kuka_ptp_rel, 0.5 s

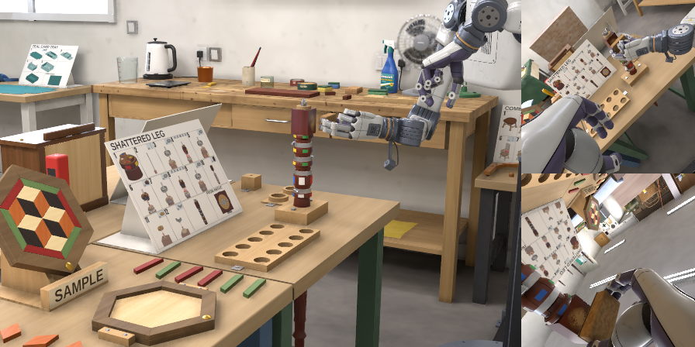R joints 13 14 -59 102 -79 -63 -10, 534 -57 263, 75 -63 20, 65 76 1, 64, tips 16 5 125, 24 84 125, 7 84 125, -10 42 56, -22 42 51. L joints 132 96 -124 125 -75 63 157, 399 327 370, 0 0 -100, -62 79 0, 31, tips 13 -24 124, 21 -74 125, 4 -67 125, -10 -42 57, -22 -41 51. Torso joints 817. Base. Camera 1134 1827 587, -21 -95 -23, -98 21 0

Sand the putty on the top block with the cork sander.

R: PTP_REL {A1 1.44, A2 2.10, A3 2.33, A4 0.10, A5 3.62, A6 2.82, A7 0.59}
R: GRIP(49.5)
L: PTP_REL {A1 0.01, A2 0.05, A3 0.01, A4 0.01, A5 0.01, A6 0.03, A7 -0.03}
L: GRIP(31.3)
